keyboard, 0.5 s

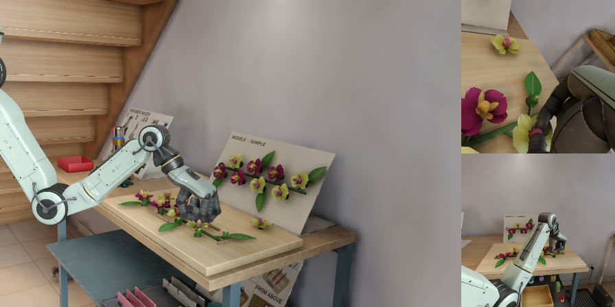R -67 420 1128, 1 100 0, 96 -1 -27, 1, tips 22 41 128, 25 67 130, 8 54 76, -13 52 67. Camera 481, 1 19 98, 100 -5 0

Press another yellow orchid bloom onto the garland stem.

> r2 x1
